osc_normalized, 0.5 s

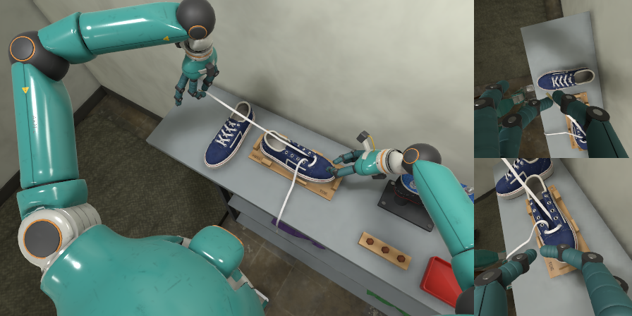R 536 -132 923, 0 61 -79, 92 -31 -24, 30, tips 0 -32 145, 12 -8 133, -12 37 146. L 467 257 1110, 0 20 -98, 97 -25 -5, 30, tips 0 8 145, 12 -71 148, -12 -7 145. Base. Camera 144 -131 1693, 31 31 -90, 54 -84 -10

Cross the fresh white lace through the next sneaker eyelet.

[-0.006, 0.037, 0.013, 0.014, 0.000, 0.014, 0.53, 0.000, 0.000, 0.000, 0.000, 0.000, 0.000, 0.000, 0.000, 0.000, -0.022, 0.054, -0.120, -0.064, 0.000, 0.000, 0.54, 0.000, 0.000, 0.000, 0.000, 0.000, 0.000, 0.000, 0.000, 0.000, 0.000, 0.000, 0.000]
